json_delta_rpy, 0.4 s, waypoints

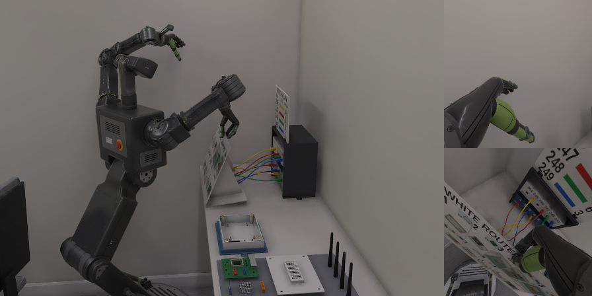R 453 -119 270, -33 18 -93, 81 -46 -37, 0, tips 14 37 124, 21 50 125, 5 49 124, -12 47 121, -28 48 109. L 435 166 646, 65 -11 -75, -65 -59 -48, 96, tips 15 12 123, 21 -106 124, 4 -107 126, -13 -107 122, -28 -104 102. Base. Camera -969 -1633 905, 64 70 -32, 73 -68 -2

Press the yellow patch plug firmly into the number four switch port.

{"right": {"position": {"x": 59.6, "y": -41.3, "z": -1.5}, "rotation": {"roll": 0.6, "pitch": 0.5, "yaw": -0.5}, "thumb": {"thumb_x": -2.0, "thumb_y": 26.0, "thumb_z": -12.0}, "index": {"index_x": -2.2, "index_y": -18.8, "index_z": -8.3}, "middle": {"middle_x": 0.0, "middle_y": -8.0, "middle_z": -5.0}, "ring": {"ring_x": 0.2, "ring_y": -1.5, "ring_z": -0.7}, "little": {"little_x": -0.4, "little_y": 0.1, "little_z": 0.1}}, "left": {"position": {"x": 0.2, "y": -0.5, "z": 0.0}, "thumb": {"thumb_x": 0.1, "thumb_y": 0.0, "thumb_z": 0.0}, "index": {"index_x": -0.1, "index_y": 0.5, "index_z": -0.3}, "middle": {"middle_x": 0.0, "middle_y": 0.2, "middle_z": 0.0}, "ring": {"ring_x": 0.0, "ring_y": 0.2, "ring_z": 0.1}, "little": {"little_x": 0.0, "little_y": 0.0, "little_z": 0.1}}, "base": {"forward": 0.1, "left": 0.1, "turn_left": 0.0}}
